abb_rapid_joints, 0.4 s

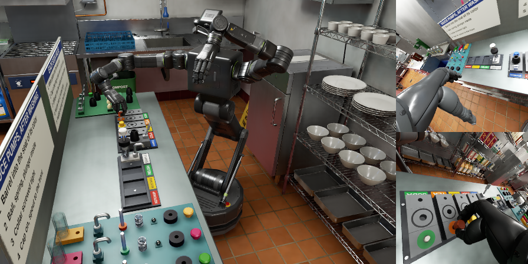R joints 85 63 -81 81 122 -81 -74, 463 -328 980, -1 0 -100, 0 100 0, 18, tips 15 31 124, 24 64 125, 5 64 125, -10 43 56, -22 42 51. L joints 129 43 -83 102 92 -97 60, 438 165 1274, 0 0 -100, -100 0 0, 96, tips 15 12 123, 21 -106 124, 4 -106 125, -13 -107 122, -28 -104 102. Torso joints 304. Base. Camera 1510 761 1705, -75 -43 -50, -50 86 2
T_ROB_R: MoveAbsJ [84.8,63.0,-81.1,81.4,122.0,-81.3,-74.1], vmax, fine, tool0;
T_ROB_R: g_MoveTo 17.9;
T_ROB_R: Set_thumb [14.8,31.0,123.9];
T_ROB_R: Set_index [23.7,64.2,125.1];
T_ROB_R: Set_middle [5.5,63.5,124.6];
T_ROB_R: Set_ring [-10.1,43.3,55.8];
T_ROB_R: Set_little [-21.8,41.5,51.3];
T_ROB_L: MoveAbsJ [129.1,42.7,-83.1,102.3,91.8,-96.9,59.8], vmax, fine, tool0;
T_ROB_L: g_MoveTo 96.0;
T_ROB_L: Set_thumb [15.0,12.0,123.1];
T_ROB_L: Set_index [21.1,-105.6,124.2];
T_ROB_L: Set_middle [4.0,-106.2,125.3];
T_ROB_L: Set_ring [-12.5,-106.9,121.5];
T_ROB_L: Set_little [-28.1,-104.4,102.2];
Set_torso [303.6];
Set_base [0.0,0.0,0.0];

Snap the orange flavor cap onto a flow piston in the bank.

T_ROB_R: MoveAbsJ [83.0,63.0,-81.2,81.1,121.7,-79.9,-75.4], vmax, fine, tool0;
T_ROB_R: g_MoveTo 2.9;
T_ROB_R: Set_thumb [16.3,46.4,119.4];
T_ROB_R: Set_index [22.7,55.1,122.5];
T_ROB_R: Set_middle [6.1,57.3,122.1];
T_ROB_R: Set_ring [-10.4,42.7,55.9];
T_ROB_R: Set_little [-21.3,41.1,51.8];
